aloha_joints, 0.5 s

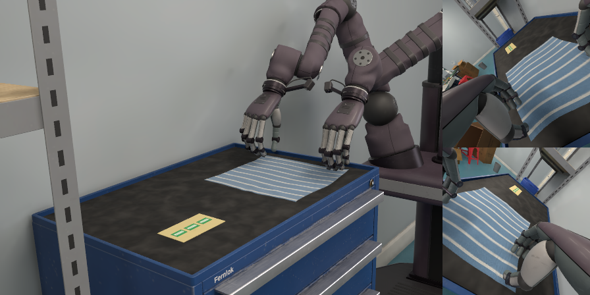R joints -16 7 -13 118 -44 25 33, 588 -270 903, 0 0 -100, 100 0 0, 39, tips 15 14 140, 21 68 140, 4 68 141, -12 68 136, -27 71 121. L joints -44 29 -6 108 -60 39 79, 591 -63 902, 1 0 -100, -100 0 -1, 38, tips 14 -14 140, 21 -68 141, 4 -67 140, -12 -68 136, -27 -71 121. Torso joints 354. Camera 1744 557 1301, -73 -63 -26, -64 77 -4
[-0.761, 0.498, -0.109, 1.884, -1.054, 0.685, 1.379, 0.34, 0.014, -0.014, 0.140, 0.021, -0.068, 0.141, 0.004, -0.067, 0.140, -0.012, -0.068, 0.136, -0.027, -0.071, 0.121, -0.285, 0.115, -0.225, 2.052, -0.772, 0.432, 0.574, 0.34, 0.015, 0.014, 0.140, 0.021, 0.068, 0.140, 0.004, 0.068, 0.141, -0.012, 0.068, 0.136, -0.027, 0.071, 0.121, 0.354]

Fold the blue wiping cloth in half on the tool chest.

[-0.598, 0.722, -0.011, 1.411, -0.895, 0.800, 1.053, 0.32, 0.015, -0.016, 0.140, 0.021, -0.068, 0.141, 0.004, -0.067, 0.140, -0.013, -0.068, 0.136, -0.027, -0.071, 0.121, -0.158, 0.392, -0.109, 1.572, -0.522, 0.589, 0.304, 0.32, 0.015, 0.016, 0.140, 0.021, 0.068, 0.140, 0.004, 0.067, 0.140, -0.013, 0.069, 0.136, -0.027, 0.071, 0.121, 0.354]
